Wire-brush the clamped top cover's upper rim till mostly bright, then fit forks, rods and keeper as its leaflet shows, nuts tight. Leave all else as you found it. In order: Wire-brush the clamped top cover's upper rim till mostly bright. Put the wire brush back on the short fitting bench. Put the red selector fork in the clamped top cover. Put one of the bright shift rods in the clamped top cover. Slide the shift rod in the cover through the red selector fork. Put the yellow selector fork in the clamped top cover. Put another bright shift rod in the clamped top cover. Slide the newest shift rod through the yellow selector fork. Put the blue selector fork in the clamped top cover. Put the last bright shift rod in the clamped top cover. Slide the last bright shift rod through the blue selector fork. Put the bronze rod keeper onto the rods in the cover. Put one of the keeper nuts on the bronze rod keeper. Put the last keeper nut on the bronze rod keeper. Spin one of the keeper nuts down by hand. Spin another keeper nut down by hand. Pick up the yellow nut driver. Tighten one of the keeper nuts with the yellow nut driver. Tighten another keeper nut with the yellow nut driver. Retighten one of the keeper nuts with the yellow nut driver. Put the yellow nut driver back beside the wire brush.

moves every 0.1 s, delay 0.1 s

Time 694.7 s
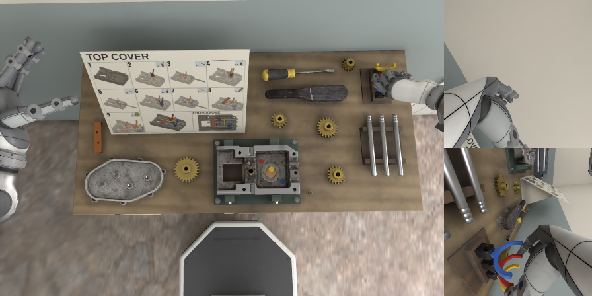C580 R621739347499564576400500498041t512510634i516588635m507547574r489544566e650685229 L426635306579491561561497421104t509510633i525388635m507387635r489387631e359638182

Rt501522498m500500497r500501497
Rt501522497m500500497r500501497
Rt501523497m500500497r500501497
R501499498t501523498m500501497
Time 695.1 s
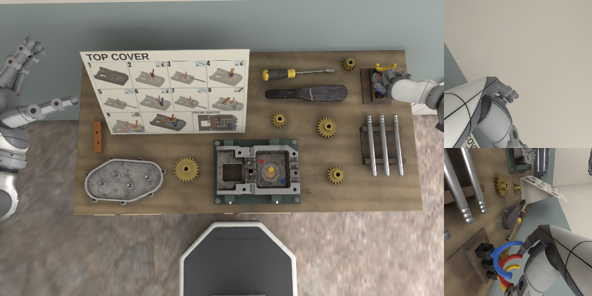C580 R621739347499564576400500498041t512510634i516588635m507547570r489545562e650685229 L426635306579491561561497421104t509510633i525388635m507387635r489387631e359638182

Rt501522498r500501499
Rt501522498
Rt501522498
Rt501522498
Rt501522498
R500494499t500522498
R500485499t500522498
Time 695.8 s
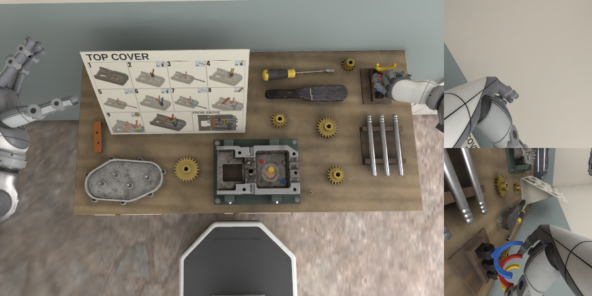C580 R621739347499564576400500498041t512510634i516588635m507548568r489546561e651685229 L426635306579491561561497421104t509510633i525388635m507387635r489387631e359638182

R500470499t500522497
R500456499t500522497
R496450496500498500500t500523497
R489450491500494500500t500522498
